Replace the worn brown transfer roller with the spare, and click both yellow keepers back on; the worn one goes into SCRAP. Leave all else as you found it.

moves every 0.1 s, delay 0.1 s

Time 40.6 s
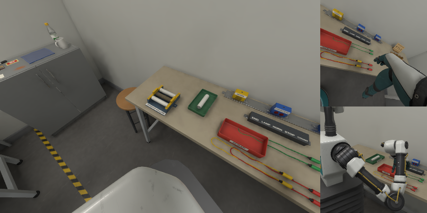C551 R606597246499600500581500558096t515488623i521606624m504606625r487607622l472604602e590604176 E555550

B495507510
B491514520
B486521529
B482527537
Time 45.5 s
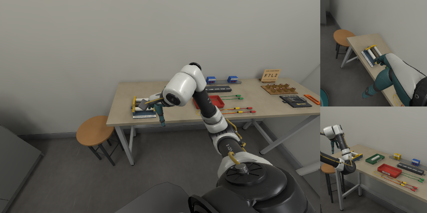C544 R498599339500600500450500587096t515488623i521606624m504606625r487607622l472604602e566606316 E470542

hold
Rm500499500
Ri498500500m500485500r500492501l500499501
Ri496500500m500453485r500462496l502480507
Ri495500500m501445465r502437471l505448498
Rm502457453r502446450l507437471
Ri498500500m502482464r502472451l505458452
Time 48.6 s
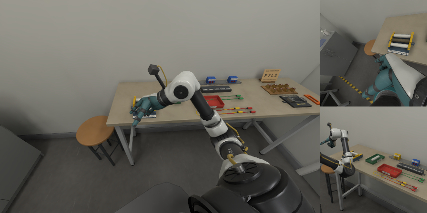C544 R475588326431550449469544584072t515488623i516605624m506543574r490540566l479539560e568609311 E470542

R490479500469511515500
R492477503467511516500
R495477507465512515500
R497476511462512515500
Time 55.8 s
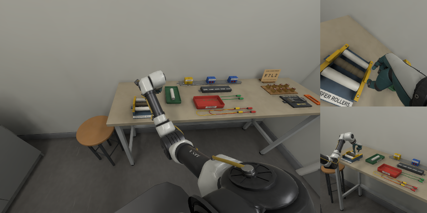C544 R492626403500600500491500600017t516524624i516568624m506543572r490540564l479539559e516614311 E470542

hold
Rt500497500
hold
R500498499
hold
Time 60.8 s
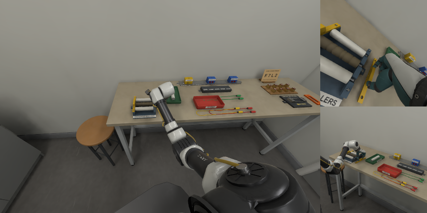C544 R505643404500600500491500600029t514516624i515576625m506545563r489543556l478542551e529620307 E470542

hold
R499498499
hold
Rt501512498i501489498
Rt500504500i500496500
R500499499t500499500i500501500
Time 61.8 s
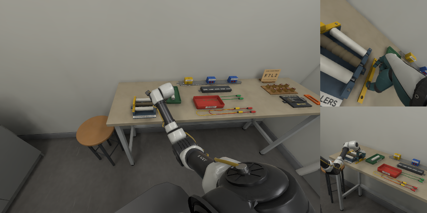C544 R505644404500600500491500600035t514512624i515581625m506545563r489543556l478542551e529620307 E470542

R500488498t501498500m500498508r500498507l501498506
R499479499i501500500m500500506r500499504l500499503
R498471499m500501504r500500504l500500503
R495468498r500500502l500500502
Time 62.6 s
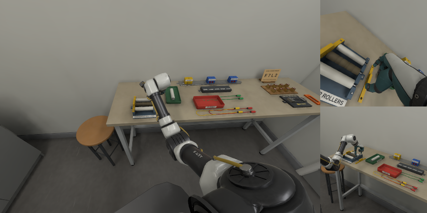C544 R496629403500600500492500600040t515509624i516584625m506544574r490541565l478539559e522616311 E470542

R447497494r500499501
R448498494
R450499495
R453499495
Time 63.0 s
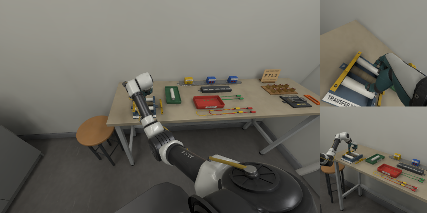C544 R474629401500600499491501600040t515509624i516584625m506544574r490540566l479539559e505611308 E470542

R462501495
R472505496
R484509497
R495511498
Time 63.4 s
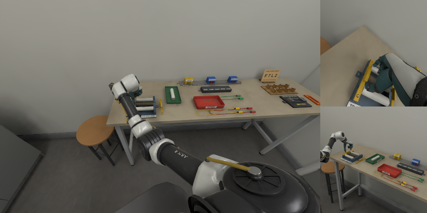C544 R459631400500600499491501600040t515509624i516584625m506544574r490540566l479539559e495605306 E470542

R499509499
R500505499
hold
hold
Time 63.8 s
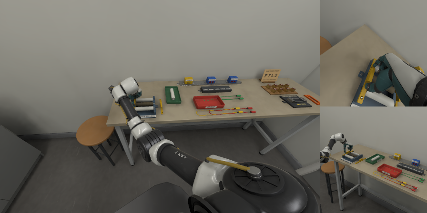C544 R459635400500600500491500600040t515509624i516584625m506544574r490540566l479539559e494606306 E470542

hold
Rt500504500i500495500
hold
Rt500504500
Rt500504500i500495500
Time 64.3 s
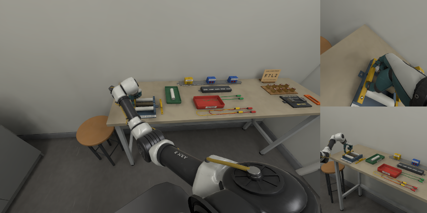C544 R459635400500600500491500600035t515512624i516580626m506544574r490540566l479539559e495606306 E470542

Ri500495500
Rt500504500i500495500
Rt500501500i500499500
Rt501511499i501489498m500500499r500500499l500501499
Rt501522496i502478495m500500497r500500497l501500497
Rt502529493i503471492
R500497499m500500497r500500497l501501497
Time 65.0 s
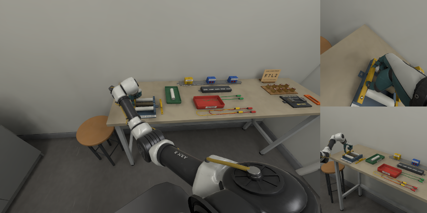C544 R459635400500600500491500600028t515516624i515576625m506544572r490540564l479539558e495606306 E470542

R500493499t502529493i503471492m500500497r500500497l501501497
R500490499m500500497
R500488499m500500497r500500497l500500498
R500493498
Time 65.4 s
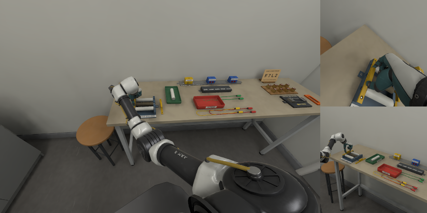C544 R459632400500600500491500600028t515517624i514575625m506544569r490540561l479540554e494605306 E470542

R499496498m500500497r500501497l500500498
hold
Rm500500497r500501498l500501498
hold
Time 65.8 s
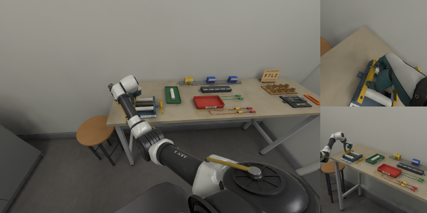C544 R459631400500600500491500600028t515517624i514575625m506544566r490541558l479540552e494605306 E470542

R498496498t501525494i504475493m500501498r500501499
R495492498t501522495i504477495r500501499l500501499
R487491498t500520496i503479496m500501499
R478494498t500519496i502481496r500501499
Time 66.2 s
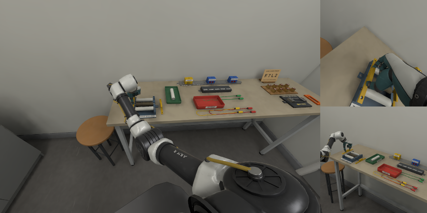C544 R457630400500600500492500600029t515516624i515575625m506545563r490542557l478541551e493604306 E470542

R475502497t501518497i502482496
R478512497t501517497
R485519497t501516498i502483497
R493523498
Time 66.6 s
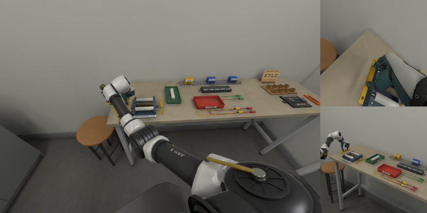C544 R448633399500600499491501600029t514516624i516575625m506545563r490542556l478542551e489599306 E470542

R498521498i501484497
R500516499
R500509499
R500505498t502516497
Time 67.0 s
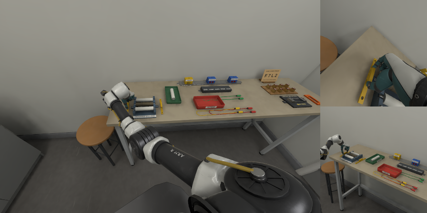C544 R446642399500600499491501600029t514516625i515575625m506545563r490542556l478542551e489600306 E470542

R500502498i502485497
R500500499
hold
hold
hold
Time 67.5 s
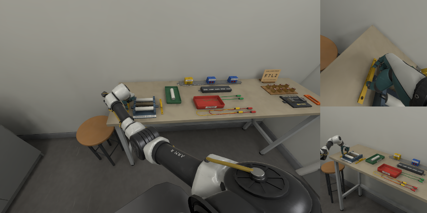C544 R446643399500600500491500600030t515515624i515576625m506545563r490542556l478542551e489601306 E470542

Rt500508499i500492499
R500499498t500500501i500499500
Rt500498500i500502500
Rt500496500i500504500
Rt500494499i500508500m500499503r500499502l500499501
R499497499i500507500m500499506r500497503l501498505
R499490499t501498500r500498506l500499504
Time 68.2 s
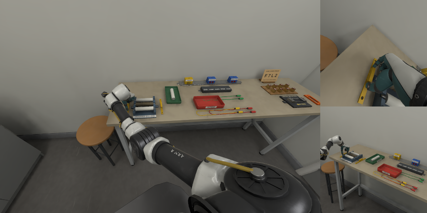C544 R447644399500600500491500600038t515510624i515582626m506544565r490542557l478541551e489601305 E470542

R500483499m500500506r500499504l501498504
R500481498m500500505r500500503l501499504
R500484498m500500505r500500502l501499504
R499488498r500500502
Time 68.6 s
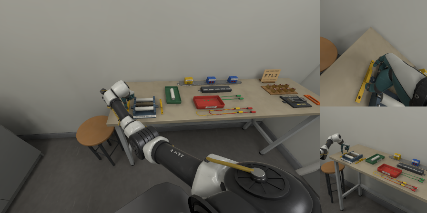C544 R446638399500600500491500600040t516509624i515584626m506544572r490540562l479539557e489600306 E470542

R499492499t499500500r500500502
Rr500500502l500500501
Rr500500502
hold
hold
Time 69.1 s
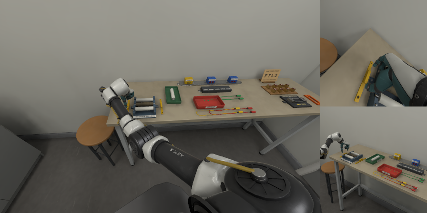C544 R446636399500600500491500600040t515509624i515584626m506544574r490540565l479539559e488599306 E470542

R501490498t500512500i499488500
R504483499
R512483500t500511500i500489500
R523488500t500504500i500494500
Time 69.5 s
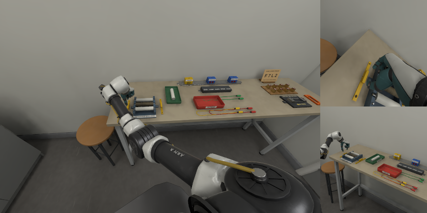C544 R448632399500600500491500600025t515519624i515574626m506544574r490540566l479539559e488599306 E470542

R536493501t500502500i500496500
R544497502t500503500
R544498502t500501499i500496499
R539499501t501506499i501492498m500500499r500500499l500500499
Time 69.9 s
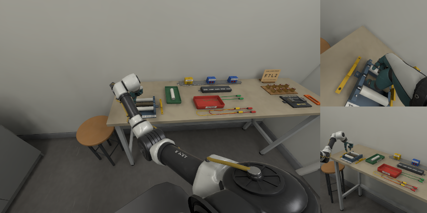C544 R464630400500600500491500600019t515522624i515570626m506544574r490540566l479539559e495605307 E470542

R529504501t500501500i500499500m500499500r500500501l500501500
R520510500m500500501
R510514499m500500501l500500501
R504515499i500502500
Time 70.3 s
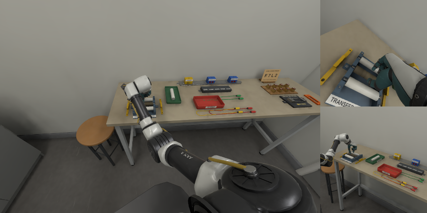C544 R475634401500600500491500600017t515524624i515568625m506543574r490540566l479539559e505612307 E470542

R501514499
R500511499
R499508498
R499504499
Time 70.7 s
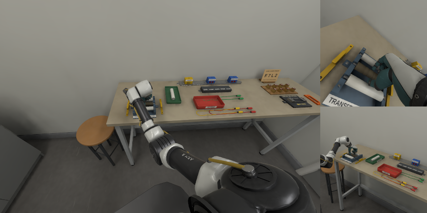C544 R476639401500600499491500600017t515524624i515569625m506543575r490540566l478539560e506614306 E470542

hold
hold
Rt500505500i499497500
hold
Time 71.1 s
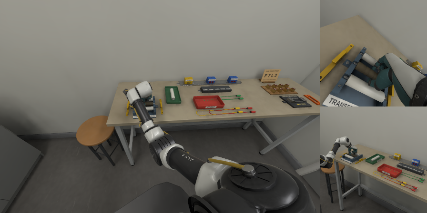C544 R476640401500600500491500600017t515524624i515568625m506543575r490540566l478539560e506614306 E470542

Rt500505500i500496500
Rt500501500i501500500
Rt500505499i501495499m500500499r500500499l500500499
Rt501511497i501489497m500500497r500500497l501500497
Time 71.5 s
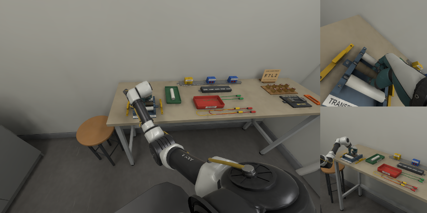C544 R476640401500600500491500600013t515527625i515566625m506543574r490540566l478539560e506614305 E470542

R500497499t501514496i501486496
R500491499i502487496m500500497r500500497
R500484499t501514496i502486496m500500497r500500497l501500497
R500478498m500500497
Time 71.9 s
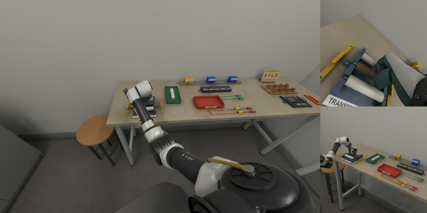C544 R476639401500600499491501600011t515529624i515565625m506544571r491540563l479539557e506614306 E470542

R502475498m500500497r500500497
R511477500m500500497r500500497l500500498
R523481502
R536489502m500500497r499501497l500500498
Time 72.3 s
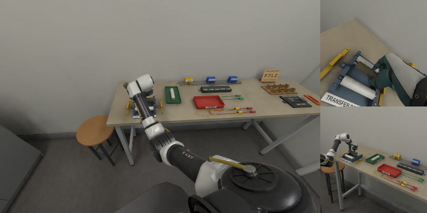C544 R479630402500600500491500600010t515529624i515565625m507544567r491540560l479539554e506612308 E470542

R546495503
R551498504m500500497l500501499
R551497504
R551498503
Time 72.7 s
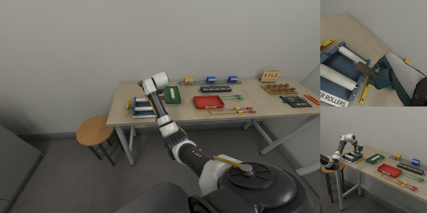C544 R499628404500600500491500600010t515529624i515565625m507544564r490540557l479540552e520615311 E470542

R550498503m500501499r500501499l500501499
R551498503
R551497504
R551497504r500502499l500501499
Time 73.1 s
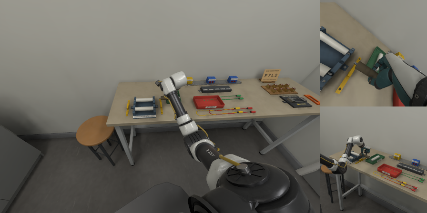C544 R521628406500600500491500600011t515529624i515565625m507545563r490541557l478541551e541616313 E470542

R551497504
R551498503
R550498503
R551497504
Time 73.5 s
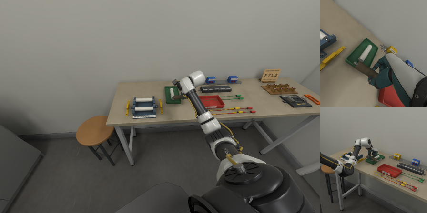C544 R544628408500600500491500600011t515529624i515565625m507545563r490543556l478542551e564611312 E470542

R552497504
R550498503
R550498503
R550497504
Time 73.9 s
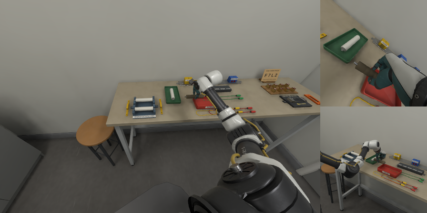C544 R566628410500600499491501600011t515529624i515565625m507545563r490543556l478542551e582600309 E470542

R548497504
R542498503
R532499501
R522502500
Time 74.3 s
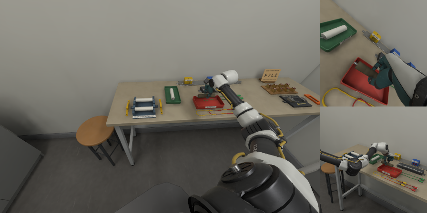C544 R585628412500600499491500600011t515529624i515565625m507545563r490543556l478542551e591590308 E470542

R513505499
R505505499
R501504499
hold
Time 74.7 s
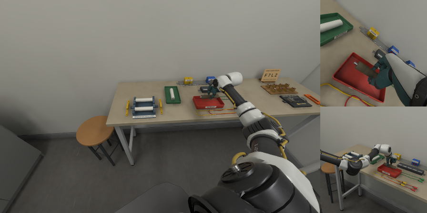C544 R591631413500600500491500600011t515529624i515565625m507545563r490543556l478542551e592589308 E470542

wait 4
R499498498
hold
hold
R499505498
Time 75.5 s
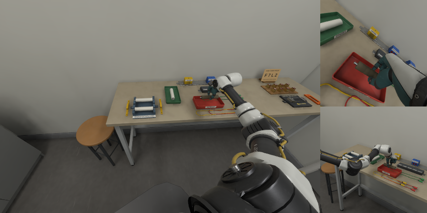C544 R591632413500600500491500600011t515529624i515565625m507545563r490543556l478542551e592589308 E470542

R499512498
R499516498
R500516499
R499514499
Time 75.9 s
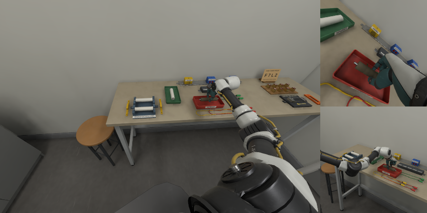C544 R591638413500600500491500600011t515529624i515565625m507545563r490543556l478542551e590592308 E470542

R499509499
R500504498
R500502498
hold
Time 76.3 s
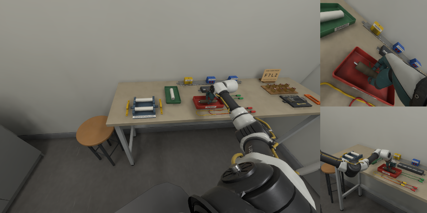C544 R591642413500600500491500600011t515529624i515565625m507545563r490543556l478542551e588595308 E470542

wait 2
R499498498t500507498i501493498
Rt499500500i500499500
Rt500498500i500502500
Rt500496500i500504500
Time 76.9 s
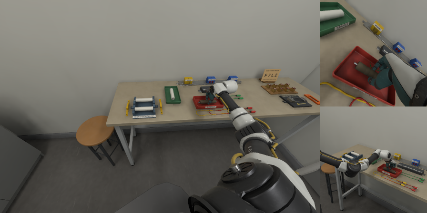C544 R591643413500600500491500600013t515528624i515566625m507545563r490543556l478542551e588595308 E470542

Rt500492500i500508500m500499503r500499502l500499501
R500496498m500499506r500497503l501498505
R500488498i500504500m500500507r500498506l500499504
R499478498m500500506r500499504l501498504
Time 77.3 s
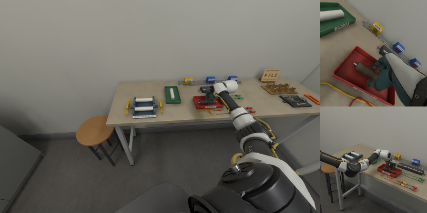C544 R591642413500600500491500600023t514520624i515574625m507544567r490541558l478540553e588595308 E470542

R499469498m500500505l501499504
R499467498m500500504r500501504l501499504
R500471499t501500500
R500479499r500500502
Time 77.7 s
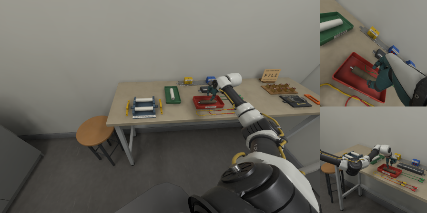C544 R591630413500600500491500600024t514519624i515574625m507544573r490541563l479539558e592590308 E470542

R499486498r500500502l500500501
R499491498r500499501
R499495498
hold
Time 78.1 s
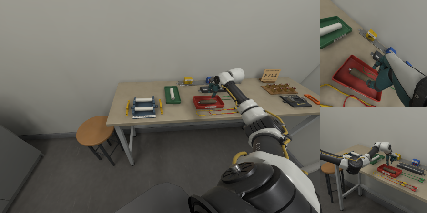C544 R591626413500600500491500600025t515519624i515574625m507544574r490541566l479539559e593587308 E470542

hold
hold
B500497503
B501490512
B503480524
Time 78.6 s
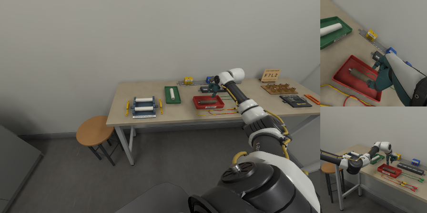C544 R591625413500600500491500600025t515519624i515574625m507544574r490540566l479539560e594587310 E470542

B505470536
B506463544
B507458549
B508456551
